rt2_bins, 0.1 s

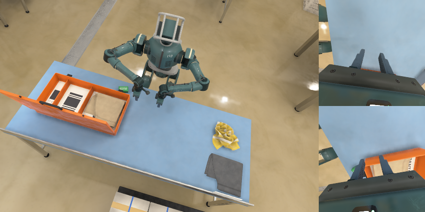R 454 -96 219, 0 0 -100, 100 0 0, 42. L 456 90 219, 0 -1 -100, 100 0 0, 42. Base. Camera 1268 103 1599, -50 0 -87, -25 96 14

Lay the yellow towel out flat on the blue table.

0 128 128 128 128 128 128 158 128 128 128 128 128 128 158 128 142 128
